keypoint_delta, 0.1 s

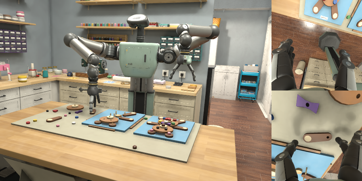R -269 417 1481, 0 100 -1, 2 1 100, 109, tips 0 -64 145, 23 101 131, 0 62 147, -23 103 129. L 310 190 1459, 0 100 0, -98 0 21, 126, tips 0 76 145, 23 -74 147, 0 -74 147, -23 -74 147. Base. Camera 1324, 1 19 98, 100 -4 0

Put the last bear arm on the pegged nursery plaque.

R500504501501499495501499504t500500500i500502498m500500500r500500500 L500500500 B500500500
